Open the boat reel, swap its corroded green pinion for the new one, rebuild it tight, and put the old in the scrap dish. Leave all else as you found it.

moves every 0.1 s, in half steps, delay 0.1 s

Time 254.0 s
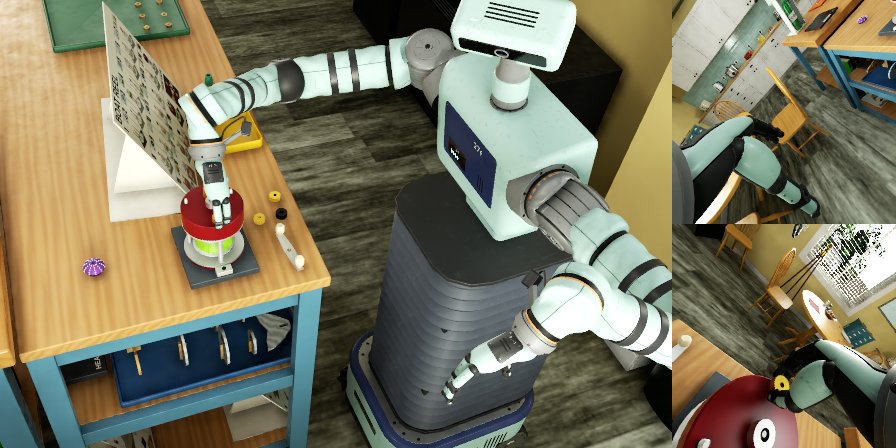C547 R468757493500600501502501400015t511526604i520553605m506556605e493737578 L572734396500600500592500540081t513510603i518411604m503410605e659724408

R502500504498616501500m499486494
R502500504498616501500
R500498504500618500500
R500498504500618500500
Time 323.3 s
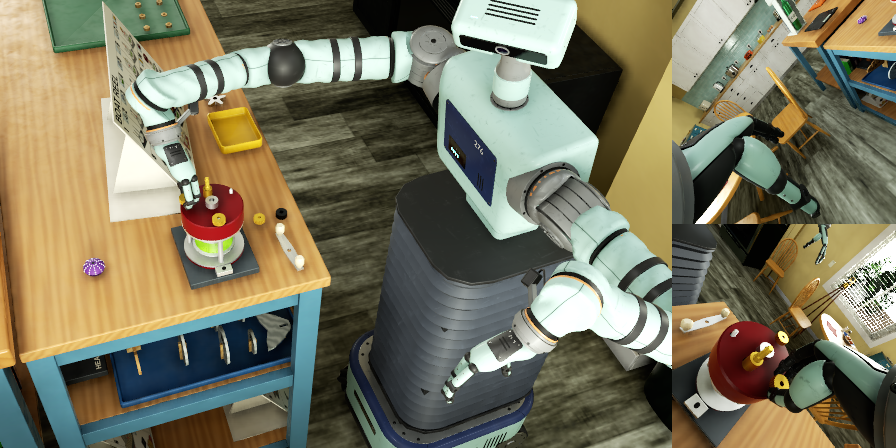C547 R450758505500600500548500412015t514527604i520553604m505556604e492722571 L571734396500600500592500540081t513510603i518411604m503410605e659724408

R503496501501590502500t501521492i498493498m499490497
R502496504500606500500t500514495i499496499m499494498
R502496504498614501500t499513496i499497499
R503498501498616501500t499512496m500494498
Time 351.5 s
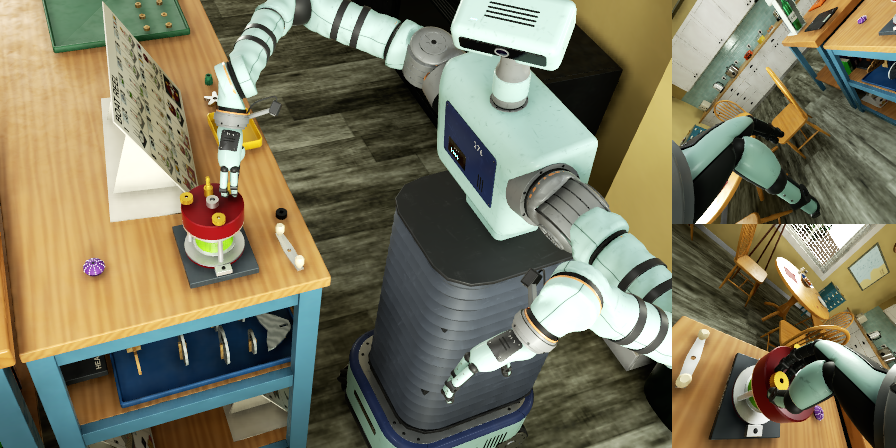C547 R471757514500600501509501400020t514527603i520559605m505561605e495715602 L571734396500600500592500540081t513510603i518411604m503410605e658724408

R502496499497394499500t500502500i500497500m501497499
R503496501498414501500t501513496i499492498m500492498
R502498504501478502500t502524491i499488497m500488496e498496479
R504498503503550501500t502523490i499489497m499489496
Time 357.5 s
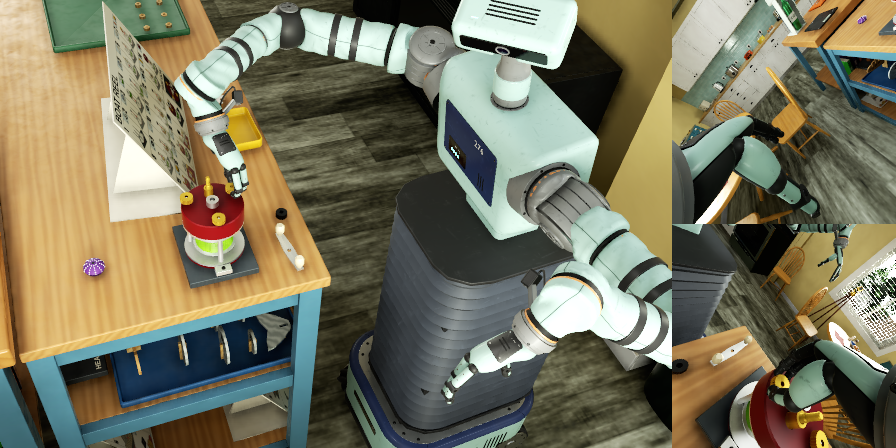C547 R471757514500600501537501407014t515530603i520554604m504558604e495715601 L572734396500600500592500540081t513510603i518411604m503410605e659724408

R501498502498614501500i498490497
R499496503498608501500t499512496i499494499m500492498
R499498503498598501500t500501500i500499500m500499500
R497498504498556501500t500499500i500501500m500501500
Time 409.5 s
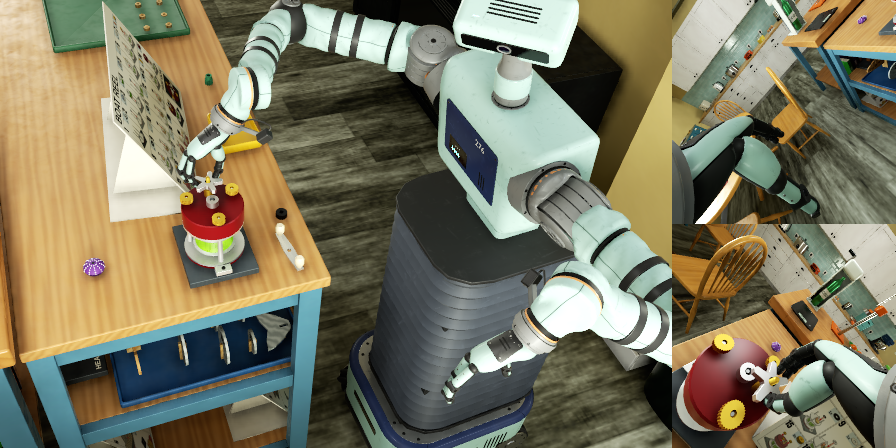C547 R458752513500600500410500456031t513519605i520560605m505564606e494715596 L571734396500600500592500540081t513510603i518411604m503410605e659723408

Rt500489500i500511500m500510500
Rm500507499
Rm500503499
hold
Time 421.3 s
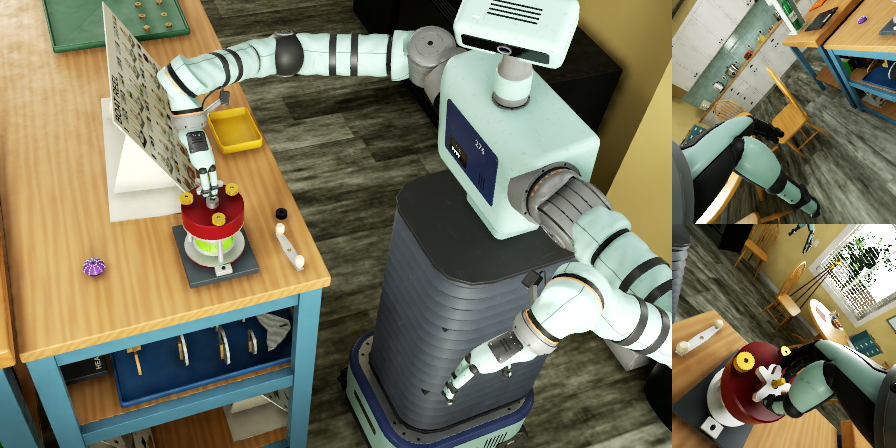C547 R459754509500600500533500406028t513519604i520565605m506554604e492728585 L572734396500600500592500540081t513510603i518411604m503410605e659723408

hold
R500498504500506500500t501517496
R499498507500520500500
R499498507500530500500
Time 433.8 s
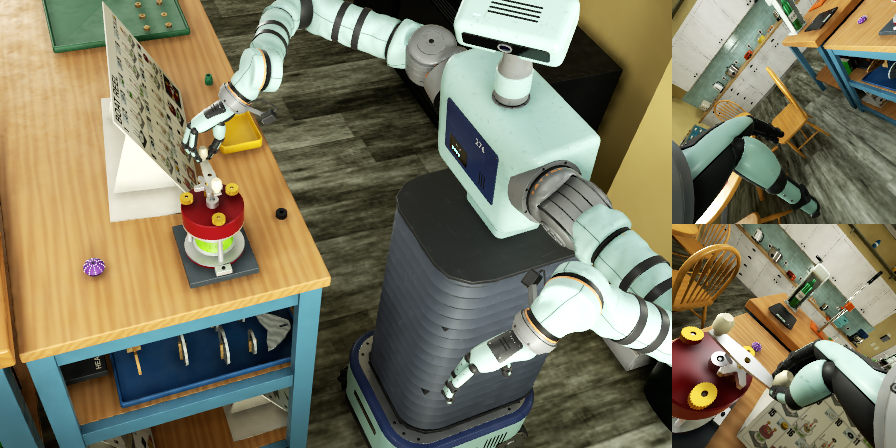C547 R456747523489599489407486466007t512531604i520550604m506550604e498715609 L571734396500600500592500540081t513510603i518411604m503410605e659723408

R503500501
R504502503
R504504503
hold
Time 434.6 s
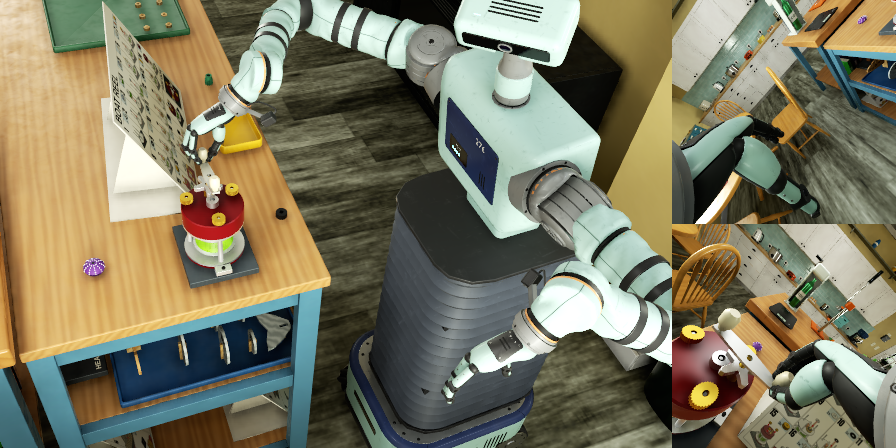C547 R457748523489599489407486466006t512531604i520549604m506550604e498715609 L571734396500600500592500540081t513510603i518411604m503410605e659723408

R504474503
R501472502
R501478502
R501486502
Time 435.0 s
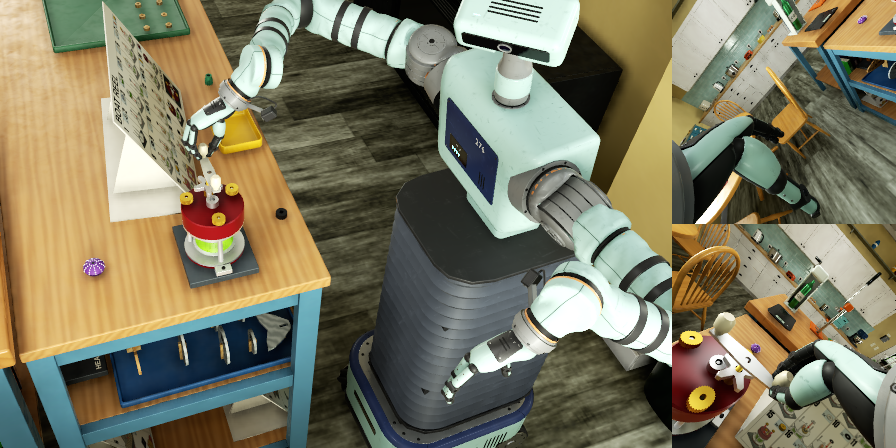C547 R457744523489599489407486466007t512530604i520549604m506550604e498713609 L571734396500600500592500540081t513510603i518411604m503410605e659723408

hold
hold
R502496504
hold
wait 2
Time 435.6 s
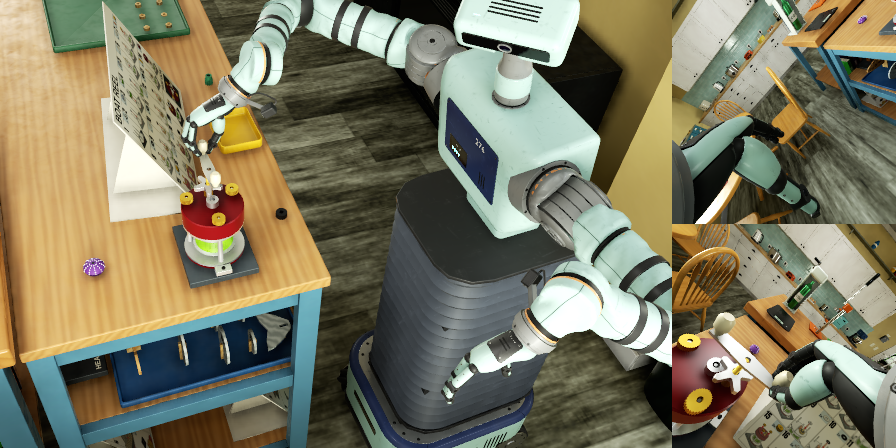C547 R457743523489599489407486466007t512530604i520549604m506550604e498713609 L571734396500600500592500540081t513510603i518411604m503410605e659723408

R498510501
R495520503
R497518504t503511497
R499512503
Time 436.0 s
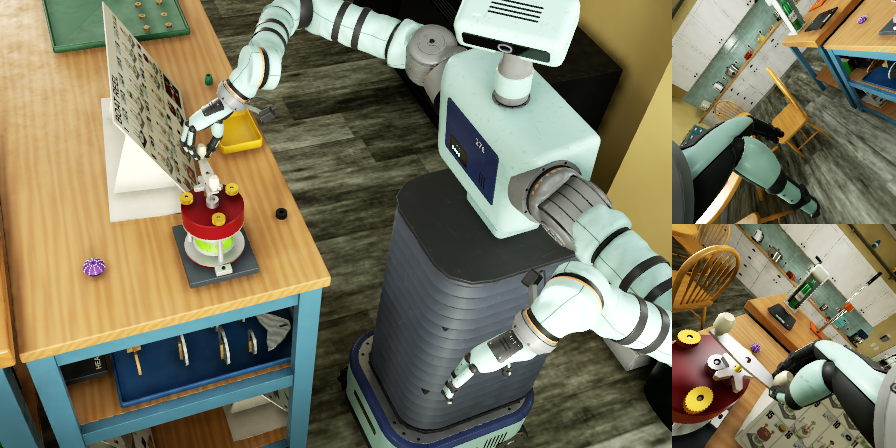C547 R456747523489599489407486466007t512530604i520549604m506550604e498715609 L571734396500600500592500540081t513510603i518411604m503410605e659723408

R501506502
R501502502
hold
R498500501
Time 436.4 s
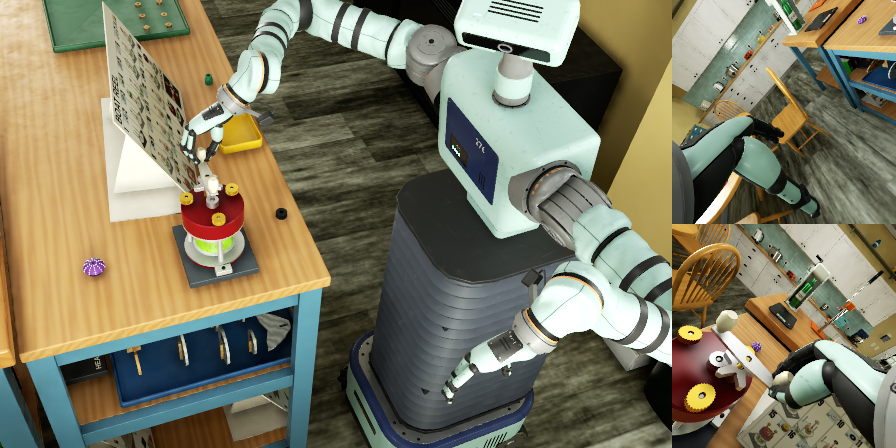C547 R456748523489599489407486466007t513531604i520549604m506550604e498716609 L572734396500600500592500540081t513510603i518411604m503410605e659723408

R500498500
R503498501
R505496502
R506496503
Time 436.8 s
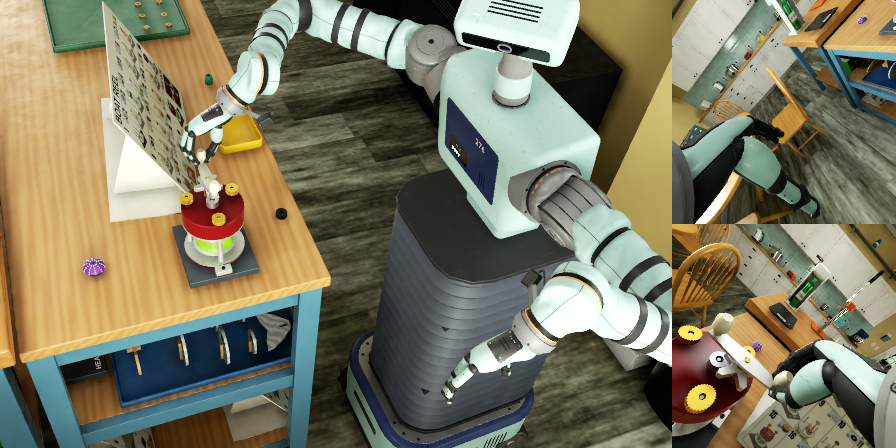C547 R456748522489599489407486466007t513530604i520549604m506550604e498716609 L571734396500600500592500540081t513510603i518411604m503410605e659723408

R505496506
R502498508
R498498505
R497496506
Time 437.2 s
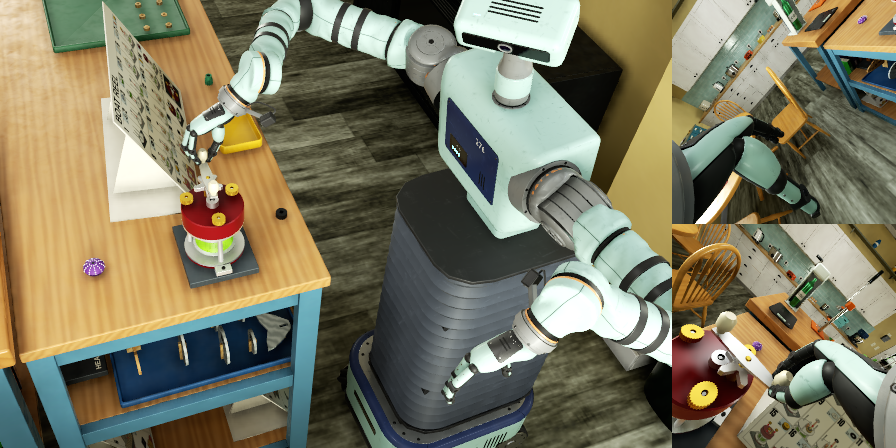C547 R456748523489599489407486466007t513530604i520549604m506550604e498716609 L572734396500600500592500540081t513510603i518411604m503410605e659723408

R496496505
hold
R499498503
R502500504
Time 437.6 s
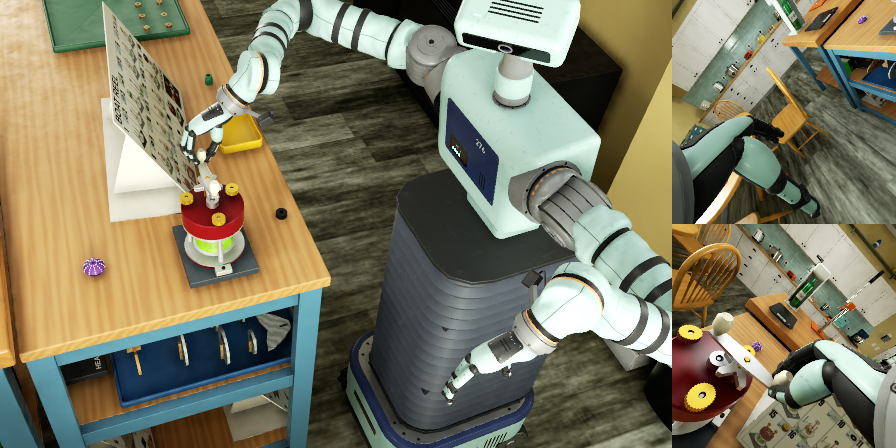C547 R456748523489599489407486465007t513530604i520549604m506550604e498716609 L572734395500600500592500540081t513510603i518411604m503410605e659723408

R502502504
R502504504
hold
hold
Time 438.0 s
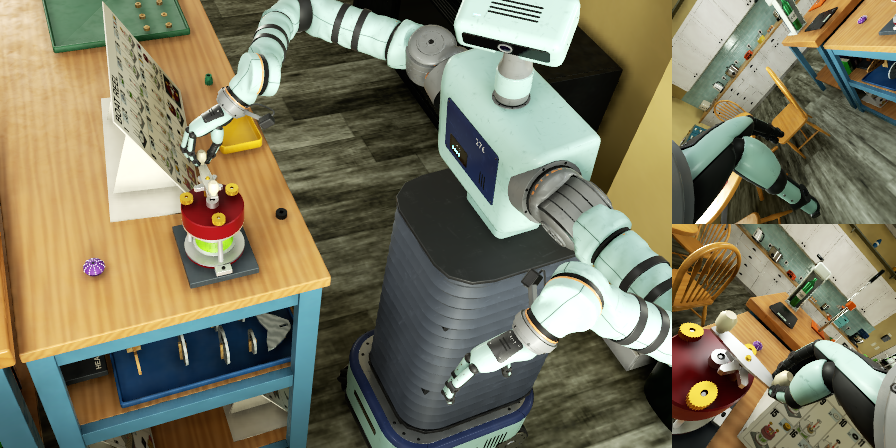C547 R456750523489599489407486466007t513530604i520549604m506550604e498716609 L571734396500600500592500540081t513510603i518411604m503410605e659723408

hold
R501500502
R501502502
R502502504
R502502504t501509497i499495498m499496498
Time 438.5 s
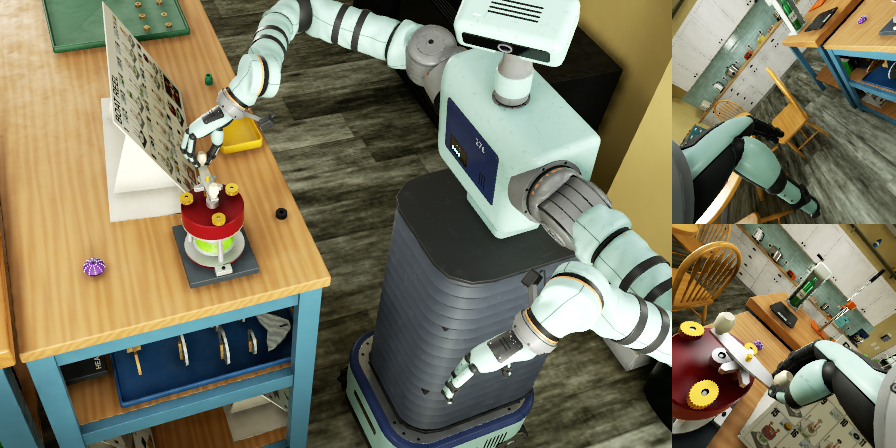C547 R456750523489599489407486466007t513530604i520549604m506550604e498717609 L571734396500600500592500540081t513510603i518411604m503410605e659723408

R501500502498502501500t500503499i500498499m500499499
Rt500499500i500501500m500501500
R502498504500502500500t500498500i500501500m500501500
Rt501498500i500502500m500502500
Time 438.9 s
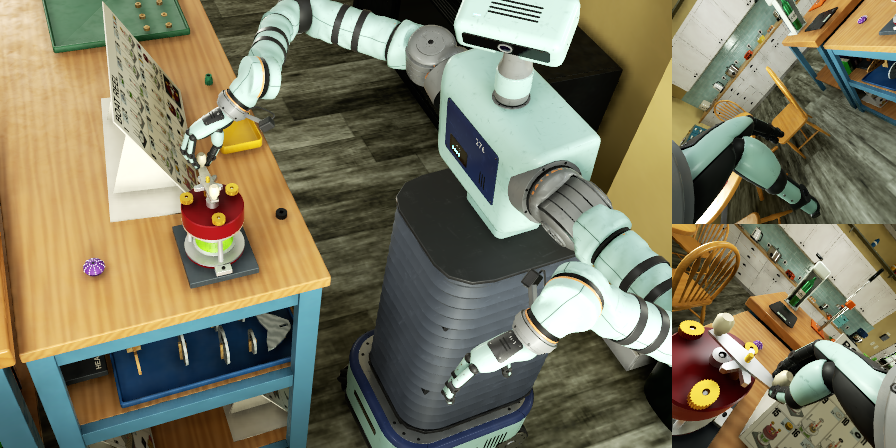C547 R456751523489599488407486467009t513529604i520551605m506551604e498717609 L571734396500600500592500540081t513510603i518411604m503410605e659723408

Rt500498500i500502500m500503500
R501490502t500493500i500506500m500506500
R501460502t500489500i500510500m500508500
R507432505500496500500t500496500i500504500m500502500
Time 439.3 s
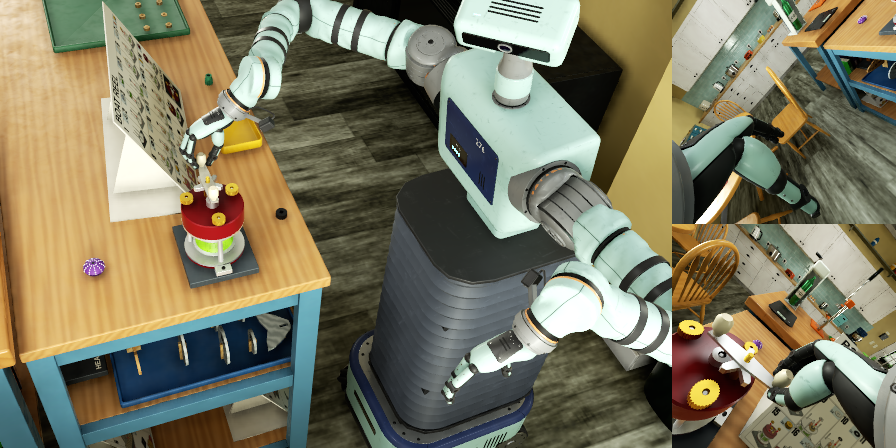C547 R456749523489599489407486467018t513525604i520555605m506555604e498715609 L571734396500600500592500540081t513510603i518411604m503410605e659723408

R536428513502484499500t500494500i500506501m500505501
R568442519504472498500i500502501
R592478525505460497500
R601518529507452496500
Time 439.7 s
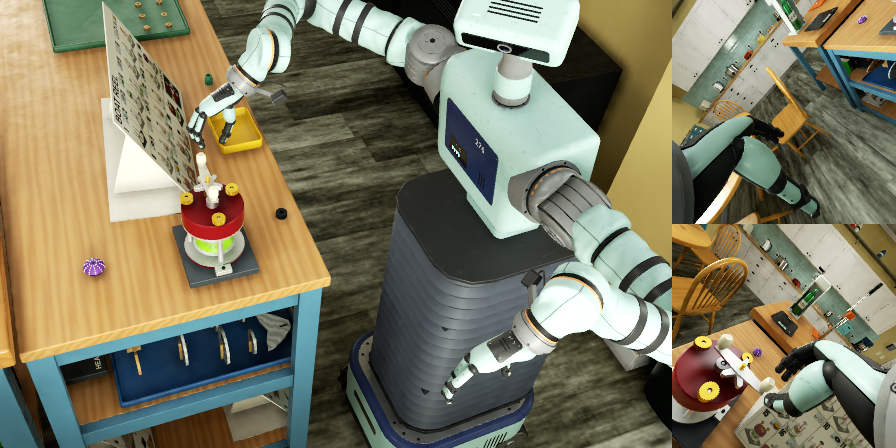C547 R466736525491599489413487453030t513518604i520562606m506560605e502709616 L571734396500600500592500540081t513510603i518411604m503410605e659723408

R585560526509450495500
R566592518509450495500
R552604514507452496500
R545606513507454496500e512540519
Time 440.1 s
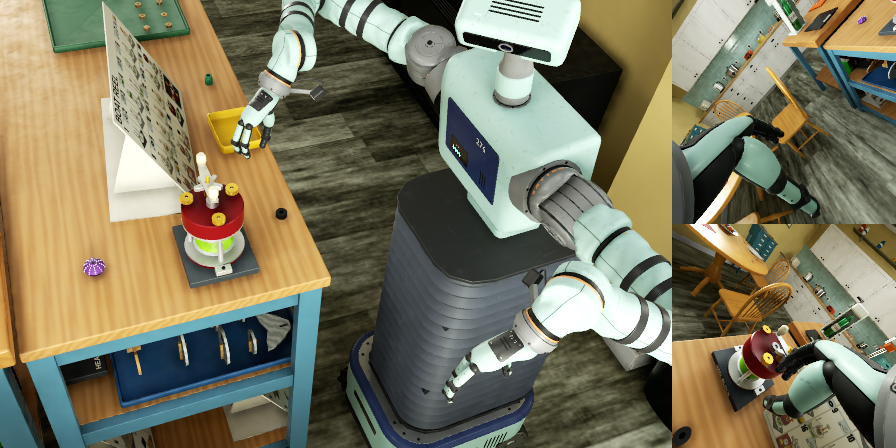C547 R483752530496600493436492423032t513517604i520562606m506561605e507716626 L572734396500600500592500540081t513510603i518411604m503410605e659723408

R540598511507458496500
R534586509505464497500
R530574509504470500500
R526562507504474500500
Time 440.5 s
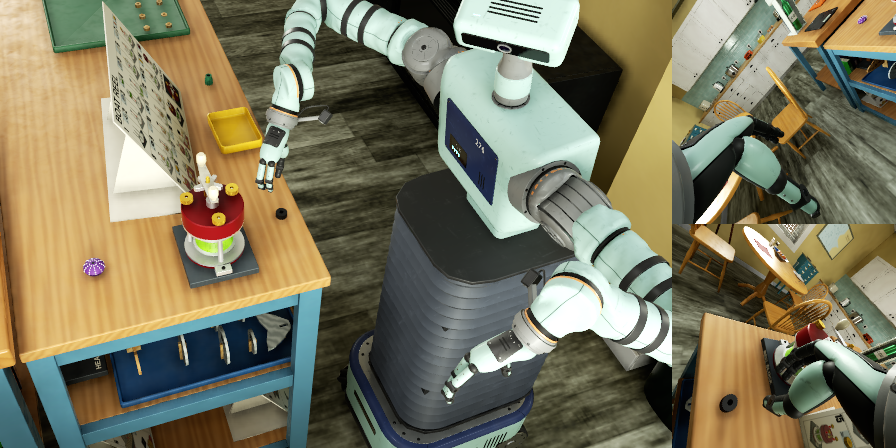C547 R491773532499600497462497408032t513517604i520562606m506561605e509724628 L571734396500600500592500540081t513510603i518411604m503410605e659723408

R519546506504480498500
R513530504502486499500
R508516503
R504504503500498500500
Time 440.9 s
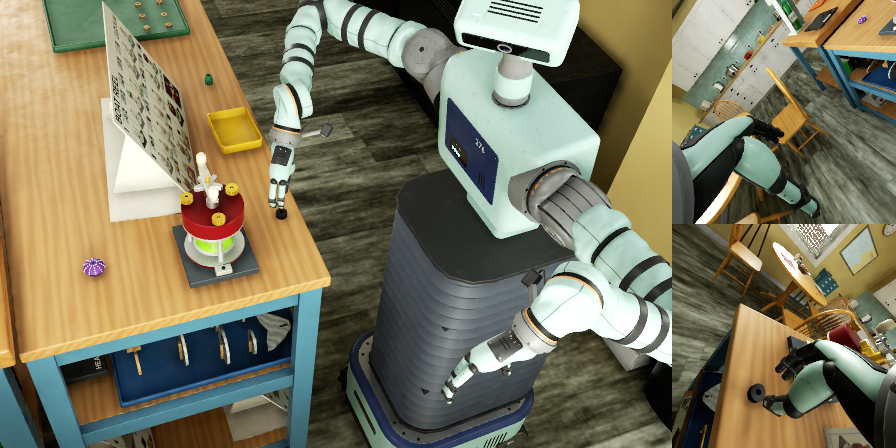C547 R495783533500600499475499403032t513517604i520562606m506561605e509728628 L571734396500600500592500540081t513510603i518411604m503410605e659723408

hold
hold
hold
R502516504
R503536505
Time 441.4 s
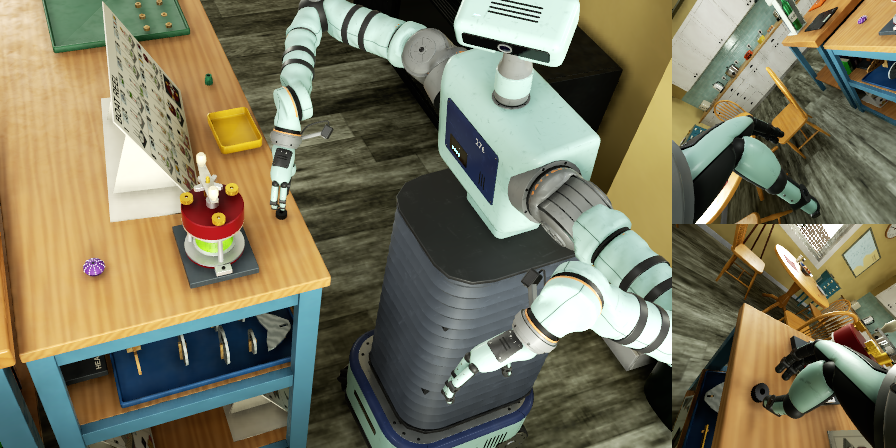C547 R495784533500600500475499403032t513517604i520562606m506561605e509729628 L571734396500600500592500540081t513510603i518411604m503410605e659723408

R502538504
R502532504t500503500i500496500m500497500
R504522503t500509500i500494500m500495500
R503510501t500505500i500494500m500495500
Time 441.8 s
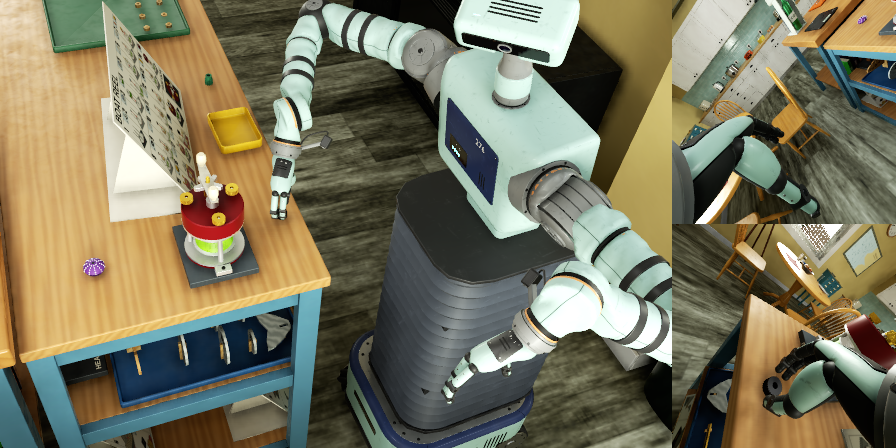C547 R495792533500600500475500403029t513519604i520560606m506560605e510734628 L571734396500600500592500540081t513510603i518411604m503410605e659723408

R500502500t500504500i500493500m500495500
Rt500503500i500494500m500495500
Rt500502499i499498499m500499499
Rt501510497i499496498m499497498
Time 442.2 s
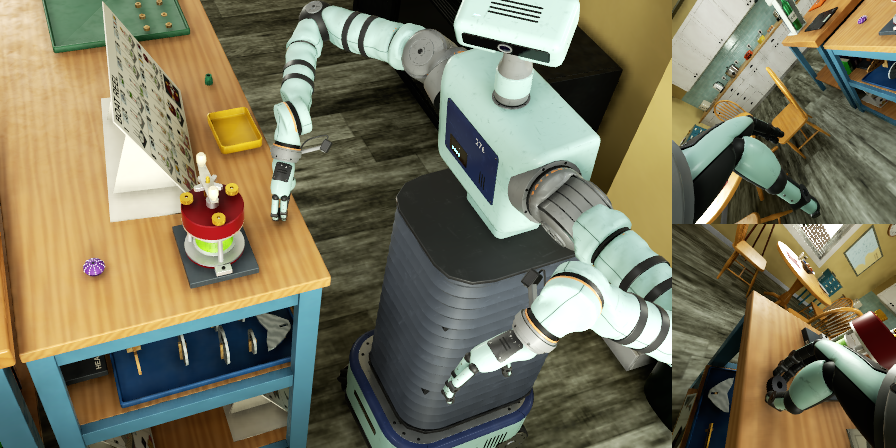C547 R495793533500600500475500403019t513523605i521553606m506555606e510734627 L571734396500600500592500540081t513510603i518411604m503410605e659723408

Rt502517494i498494497m499494497
Rt502518494i499492497m499492497
R503492501m500491497
R503466501i499491497
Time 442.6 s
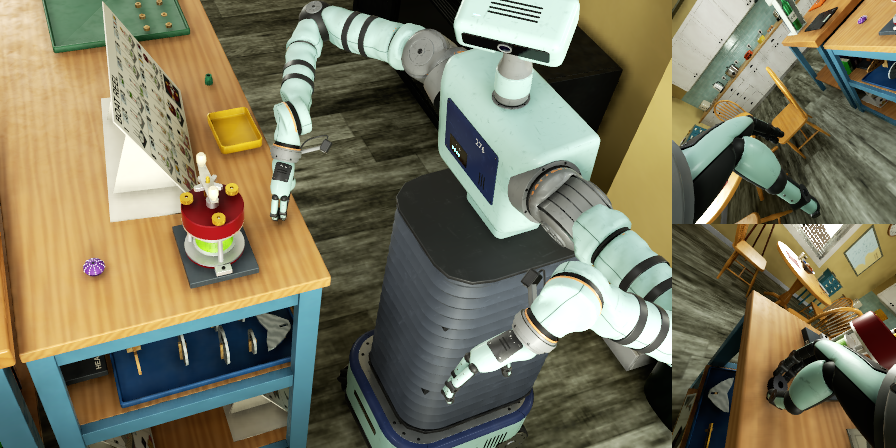C547 R495793533500600500475500403016t513526603i520553605m505555605e510734627 L571734396500600500592500540081t513510603i518411604m503410605e659723408

R501436502500498500500t501516495
R496410500502494499500
R491392496500490500500
R486384491500486500500
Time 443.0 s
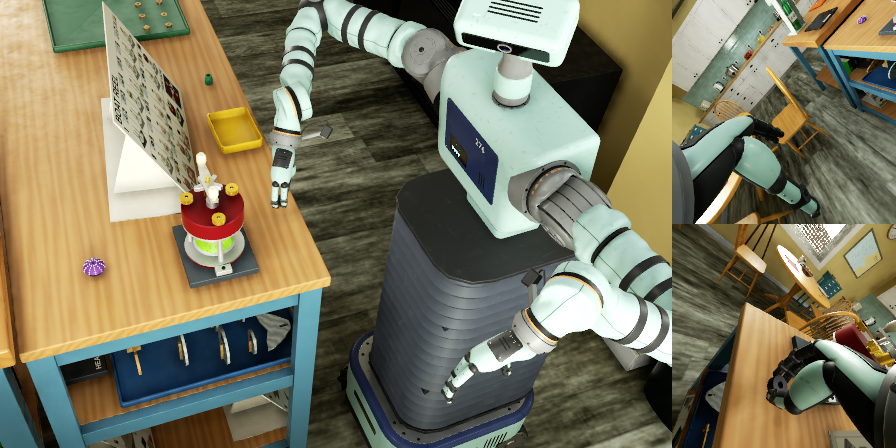C547 R495781533500600500477500403016t513525604i520552605m505555605e509726628 L571734396500600500592500540081t513510603i518411604m503410605e659723408

R484384490500484500500
R483382489499484498500
R479384486499482498500
R463396476500480500500
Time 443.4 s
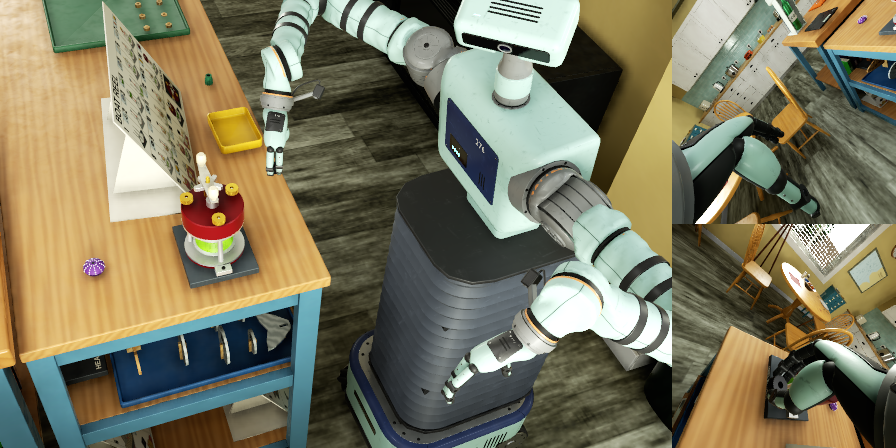C547 R490752530500600500490500400016t513525604i520552605m505555605e506713624 L571734396500600500592500540081t513510603i518411604m503410605e659723408

R444412466500480500500
R424442454500480500500
R413472446500482500500
R416490447500484500500
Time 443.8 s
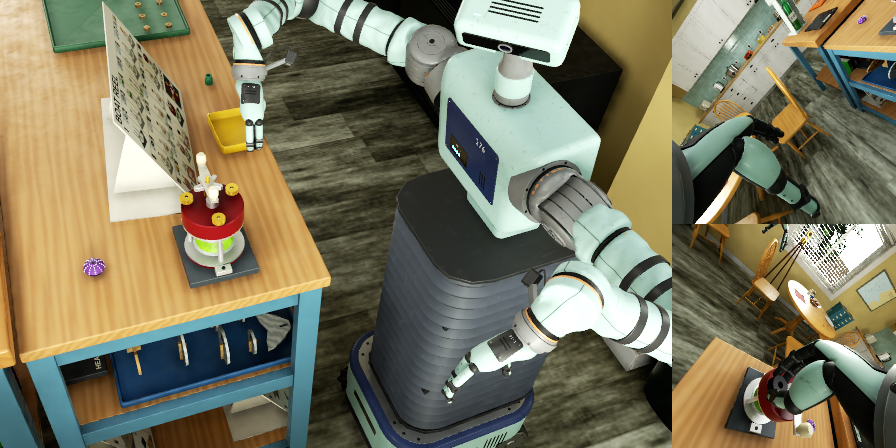C547 R476736521501600500506500400016t513525604i520552605m505555605e497712607 L571734396500600500592500540081t513510603i518411604m503410605e659723408

R426502453499486503500t501516495i499493498
R447522467499492503500
R466538482501496502500
R484540495
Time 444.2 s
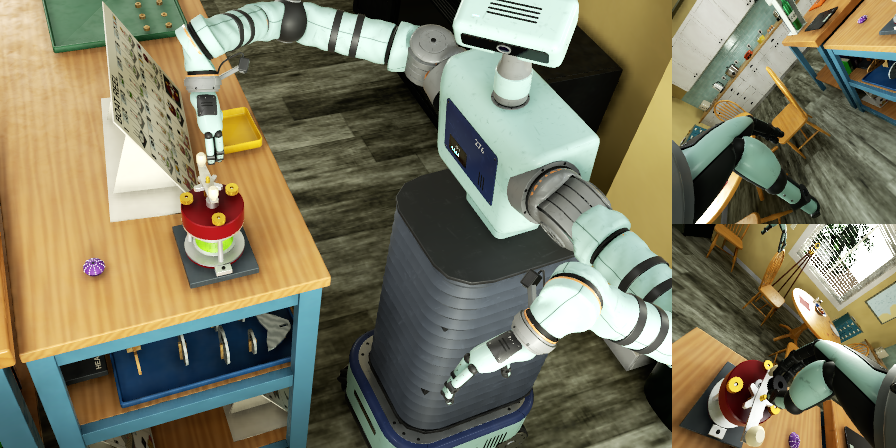C547 R461738512501600500516500401016t513525604i521553605m505555605e493715592 L571734395500600500592500540081t513510603i518411604m503410605e659723408

R496534502
R502520504
hold
R501498502498500501500
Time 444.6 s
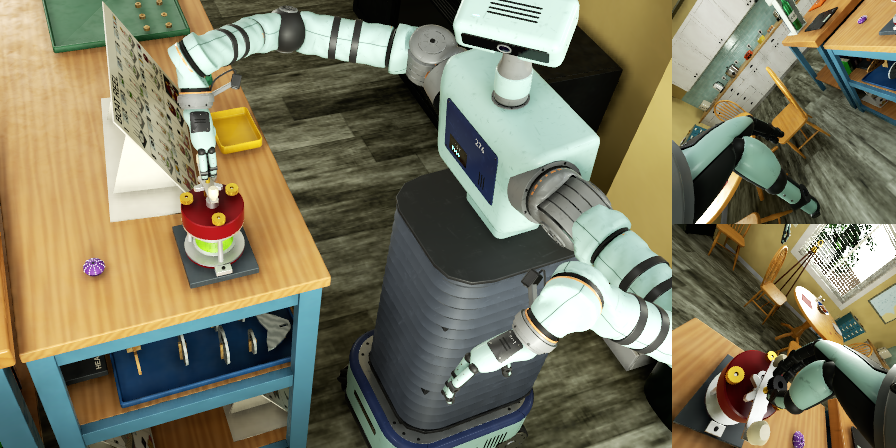C547 R460744511501600501516500401016t513525604i521553605m505555605e493718592 L571734396500600500592500540081t513510603i518411604m503410605e659723408

R501498502
hold
hold
hold
R504502503
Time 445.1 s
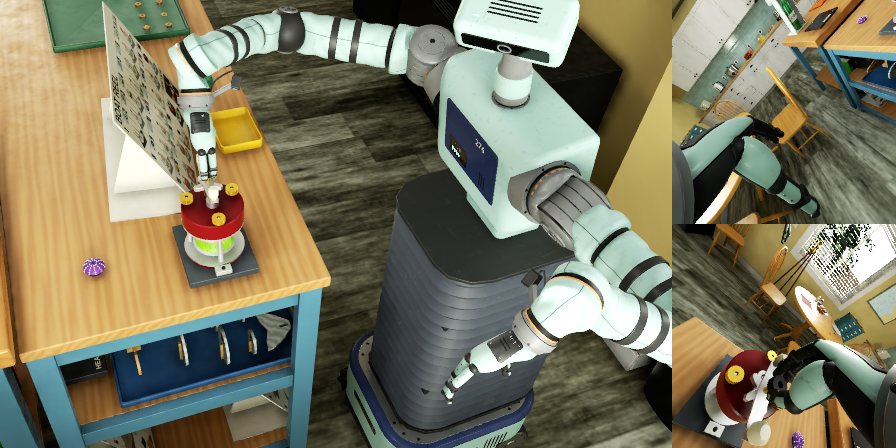C547 R460744511500600500516500401016t513525604i521553605m505555605e493718592 L571734396500600500592500540081t513510603i518411604m503410605e659723408

R504508503
R503508501
R503506501
R501504502
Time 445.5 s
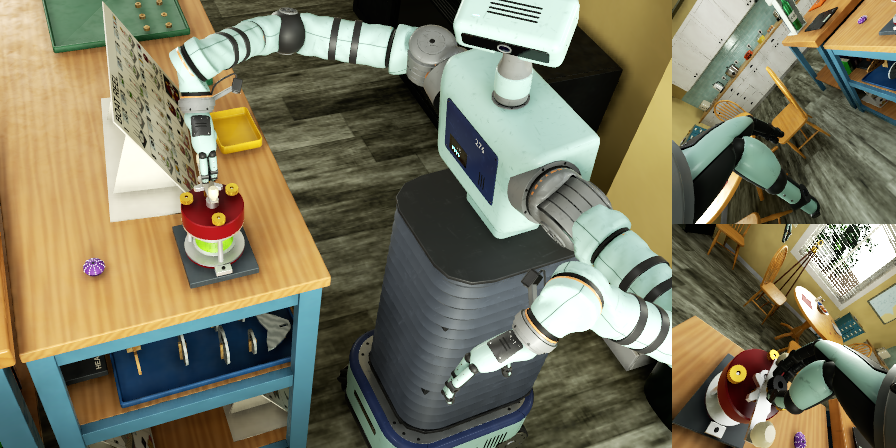C547 R460747511500600500516500401016t513525604i521553605m505555605e493720593 L571734396500600500592500540081t513510603i518411604m503410605e659723408

R502502504
hold
hold
R501502502t501519493i498491497m499489495
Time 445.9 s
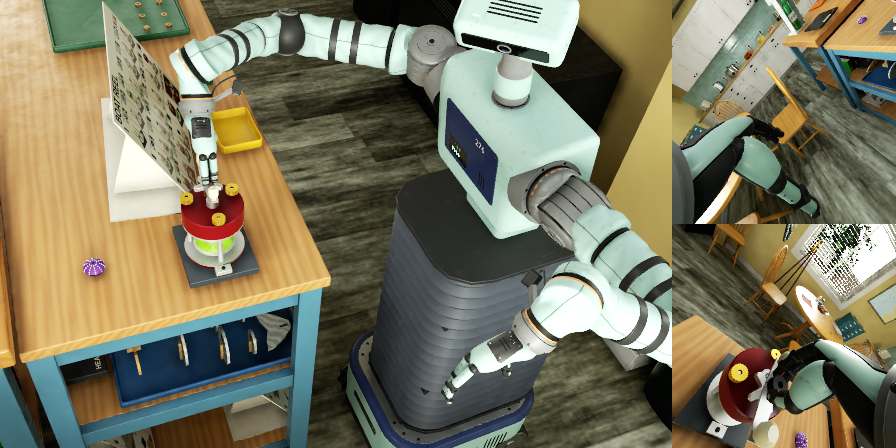C547 R460747511500600500516500401016t513525604i521553605m505555605e493720593 L571734396500600500592500540081t513510603i518411604m503410605e659723408

R501504502t502524490i498489496m499487494
R501502502
R502500504500506500500t502524490i498488496m500487494
R502500504500530500500t502523491i498489497m500487495
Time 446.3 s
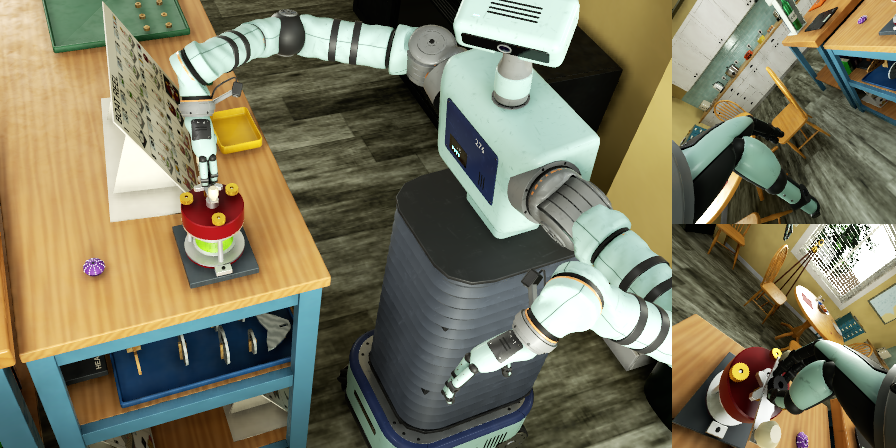C547 R460749511500600500514500401015t513526604i521552605m505555605e493721593 L571734396500600500592500540081t513510603i518411604m503410605e659723408

R501498502500560500500t501521492i498490497m500488495
R502498504500588500500t501518494i498493498m499490496
R502500504500608500500t501514496i498495498m499492497
R502498504500614500500t502510498i499496499m500493498
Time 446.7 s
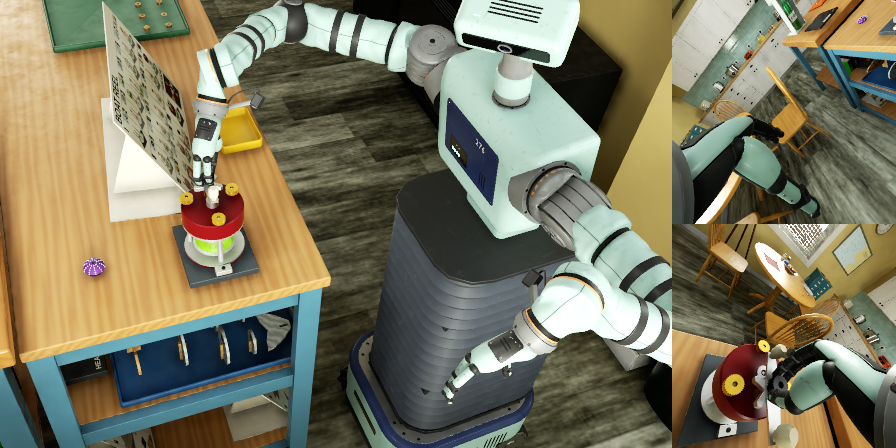C547 R461749511500600500453501412016t511526604i520552605m505556605e495714600 L572734396500600500592500540081t513510603i518411604m503410605e659723408

R502498504500616500500t502508498i499496499m500494498
R500500504500618500500t502507498
R502500504501618502500t502506498i499496499
R502500504501616502500i499495499m500492498
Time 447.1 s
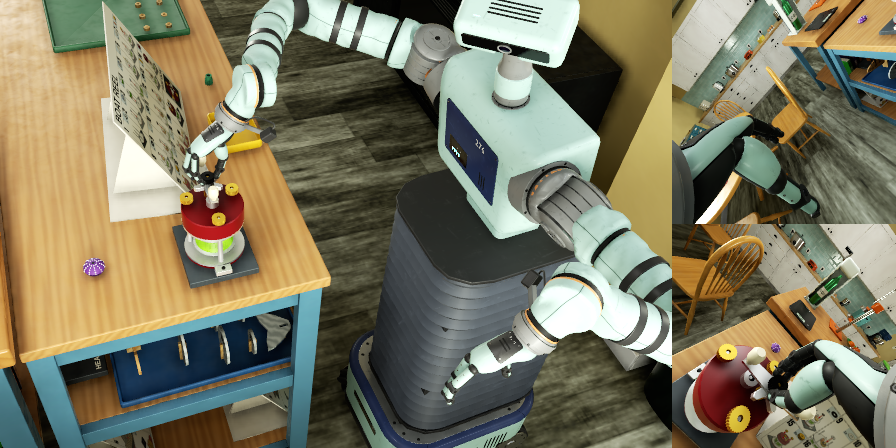C547 R460749510501600499402501481017t512526604i520554606m505556605e494703590 L571734395500600500592500540081t513510603i518411604m503410605e659723408

R502498504503614501500m500494498e509442396
R503498505503598501500t500502500i500498500m500498500
R503498505503570501500t499500500i500501500m500501500
R505498504502514499500t499499500m500502500
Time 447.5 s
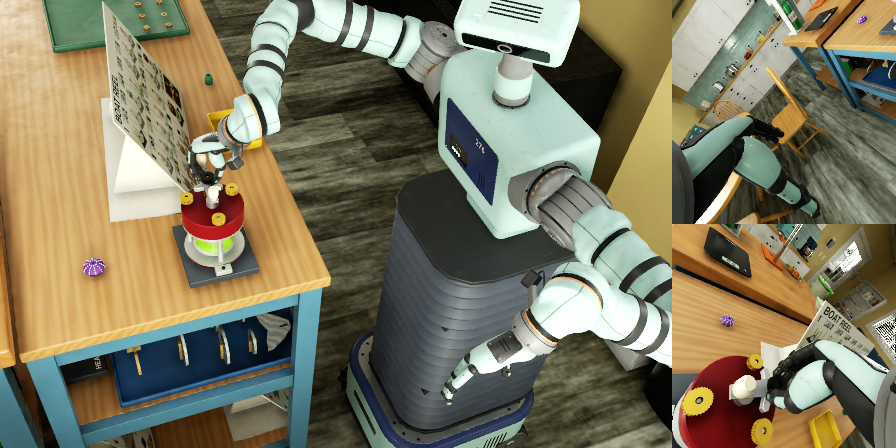C547 R460749510500600500414500550018t513525604i521554606m506557605e497693572 L571734395500600500592500540081t513510603i518411604m503410605e659723408

R505498506500456500500t499498500i499502500m500502500
R504498507500414500500i499502500m500502500
R503498505500392500500t500497500i500502499m500503500
R502496504500384500500t500498500i500501499m500502500
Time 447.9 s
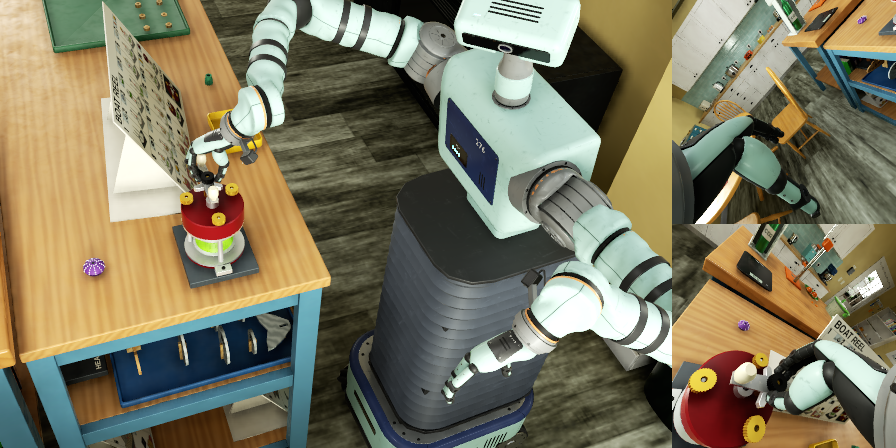C547 R461749511500600500400500497024t512523604i520559606m506560605e495701587 L571734396500600500592500540081t513510603i518411604m503410605e659723408

R502496504500384500500m500499500
R499496503500384500500
R499496503499382498500i500499500
R497496504499382498500
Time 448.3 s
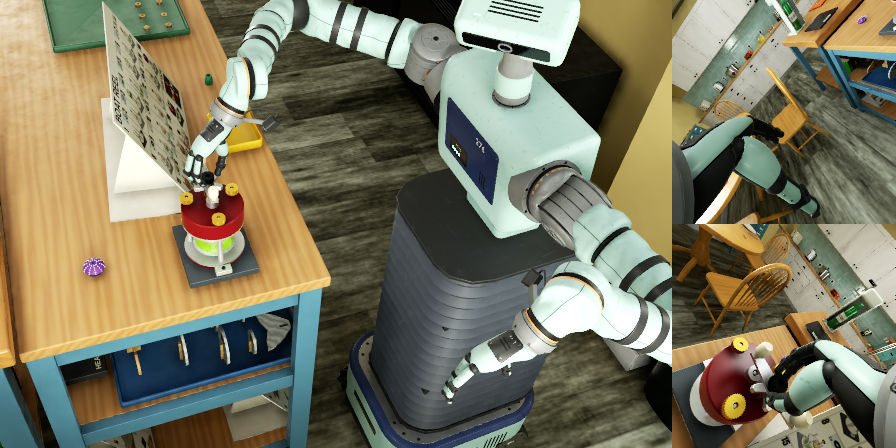C547 R461749511501600501440501420025t512522604i520559605m506560606e495712600 L572734396500600500592500540081t513510603i518411604m503410605e659723408

R497496504497386499500t500502501i500497500
R499496503497404499500t501502500i500499500m500498499
R501496502498432501500t501511498i499495499m499494498
R503498501498488501500t502520493i498490497m499489496
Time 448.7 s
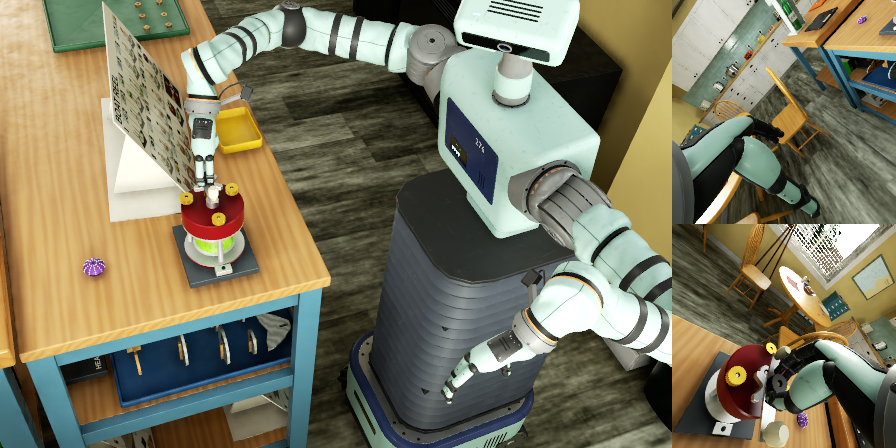C547 R460748511500600500507500400021t513524604i520557605m506558605e494719595 L571734396500600500592500540081t513510603i518411604m503410605e659723408

R504498503500544500500t503525490i498487496m499487495
R505496504500584500500
R504496503501608502500t503524490i499487496m500487495
R503496501500616500500t503523490
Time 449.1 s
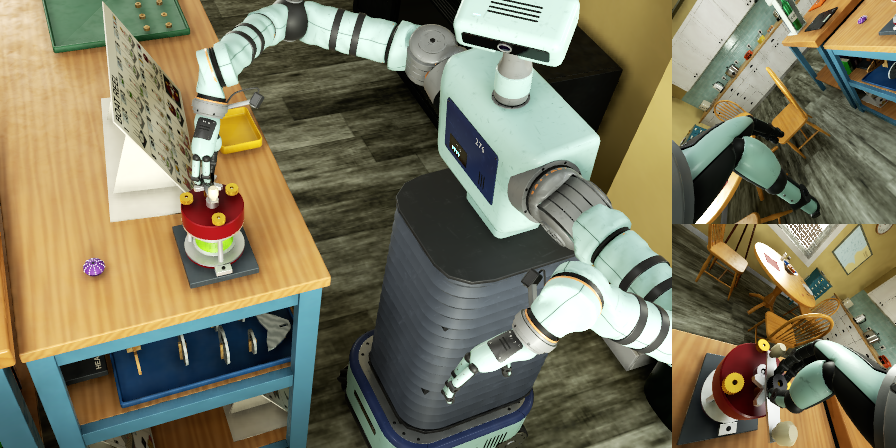C547 R460749511500600501453501412016t512527603i520555605m505556604e495713601 L571734396500600500592500540081t513510603i518411604m503410605e659723408

R503496501498618501500
R503498501498618501500t503520492i497489497m500488496
R503496501501618502500t503517493i497491497m500490496
R503496501501618502500t502515495i498492498m500491497
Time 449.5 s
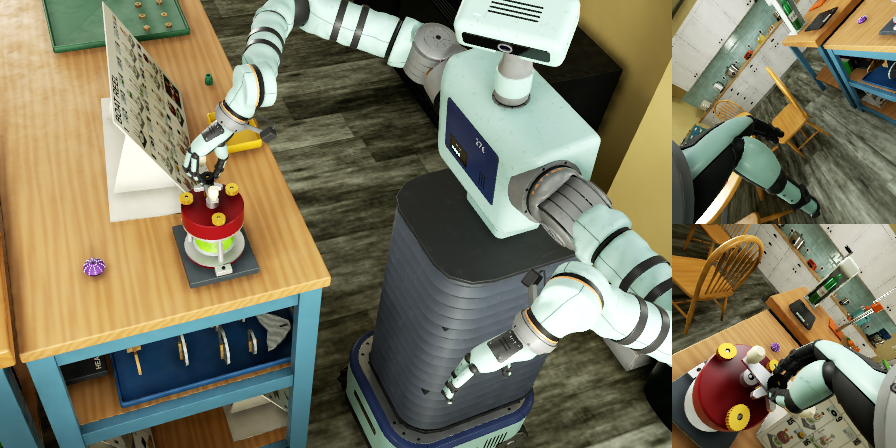C547 R461749511501600500402501482016t513527603i521555605m505557605e495702590 L571734396500600500592500540081t513510603i518411604m503410605e659723408

R501496502501614502500t501510497i499494498m500493498
R502496504501596502500t500504499i500498499m500498499
R502496504501570502500t499500500i500501500m500501500
R503496505501512502500t500499500m500501500
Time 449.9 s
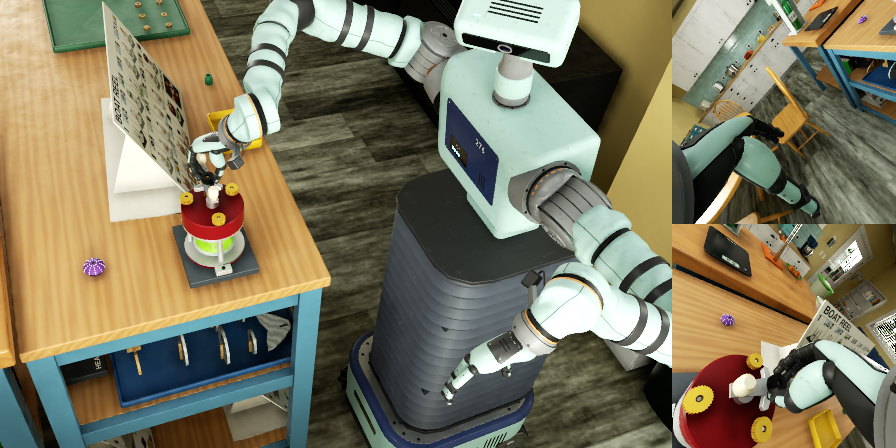C547 R460749510500600499414501551019t513526604i521557605m505558605e497693572 L571734395500600500592500540081t513510603i518411604m503410605e659723408

R503496505501454502500t500499500i500501500m500502500
R501498506500416500500t500498500i500502500m500502500
R501498506499394498500m500502500
R500498504500386500500m500501500
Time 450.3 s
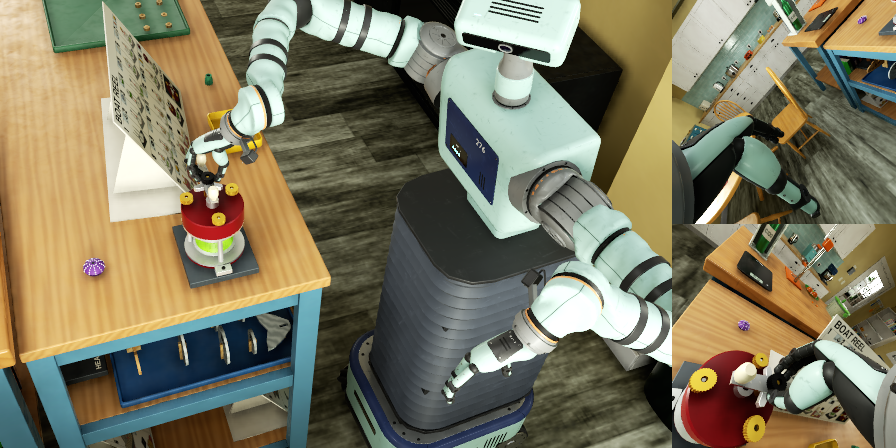C547 R461749511501600500400501497023t513524604i521559605m505560605e495701587 L571734396500600500592500540081t513510603i518411604m503410605e659723408

R501496502500382500500m500499500
R501496502498382501500m500498500
R500496504498382501500t500499500i499499500
R498498505497384499500t500498500
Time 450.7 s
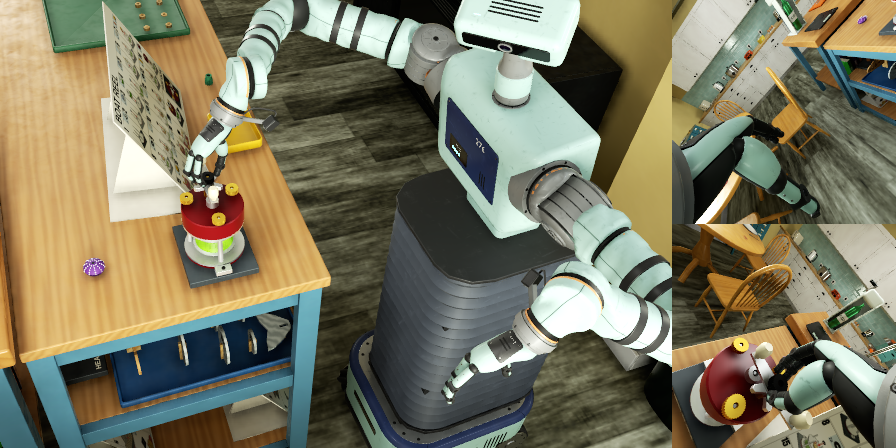C547 R461748511500600501440501420023t512524604i521559605m505560605e495712600 L571734396500600500592500540081t513510603i518411604m503410605e659723408

R497498504497388499500t500500501i499497500m500501500
R498496501498404501500t500501500i499499500m500499500
R500496500498426501500t501510498i499495499m500494499
R503498501500458500500t502520493i499490497m500489496
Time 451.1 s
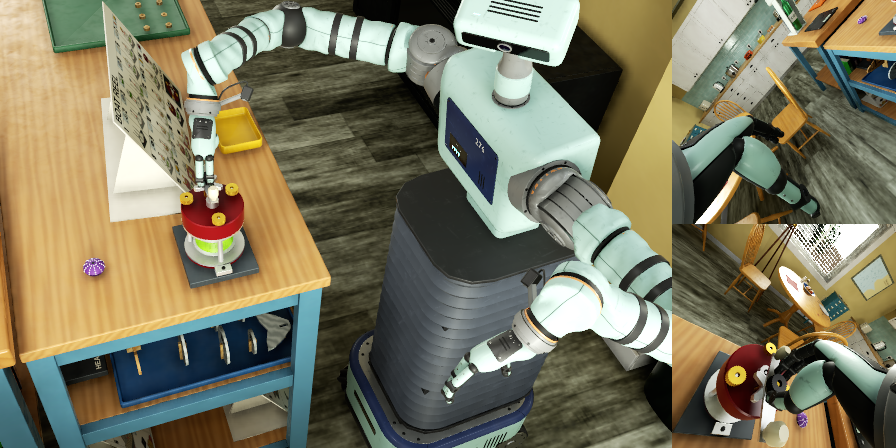C547 R460748511500600500508500400021t513524604i520557605m505558605e494719595 L571734396500600500592500540081t513510603i518411604m503410605e659723408

R503498501500486500500t503526489i498487496m499487495
hold
Rt503525490i498488496
R503496501500506500500i499487496m500489496
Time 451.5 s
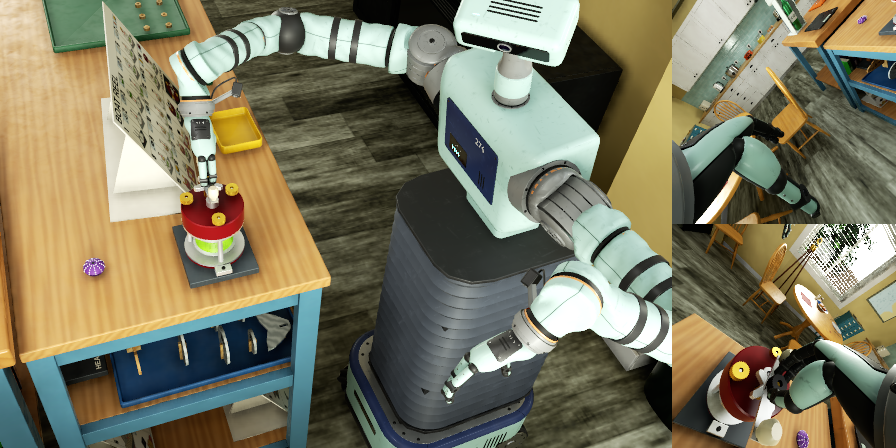C547 R460749511501600500515500401017t512527604i519556605m504556604e493720593 L571734396500600500592500540081t513510603i518411604m503410605e659723408

R503496501500530500500
R503496501501558502500t503523490i499488496m500490496
R505498502501588502500t503521492i498490497m500491497
R505498502500608500500t502519493i498492497m500493497
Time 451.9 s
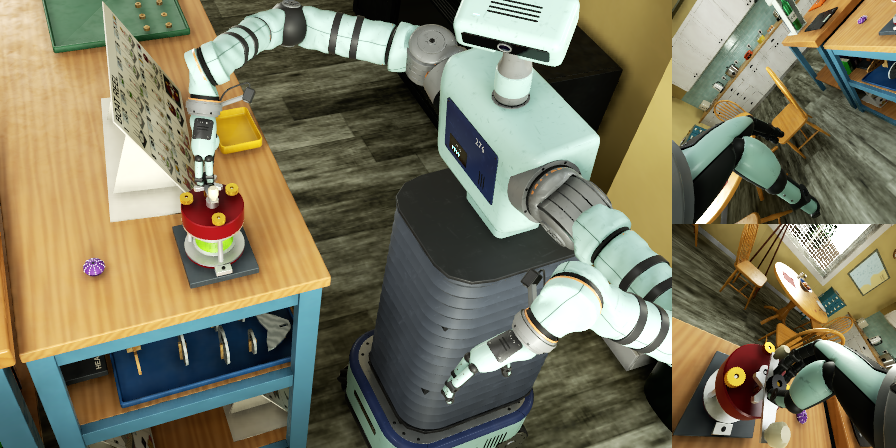C547 R460749511500600501482501402016t512526604i521555605m505555604e494718598 L571734396500600500592500540081t513510603i518411604m503410605e659723408

R504498500499614498500t503517494i498492498m500493498
R503498501500616500500t503515495i498492498
R503498501500616500500
R503498501501616502500t503516495m500492497
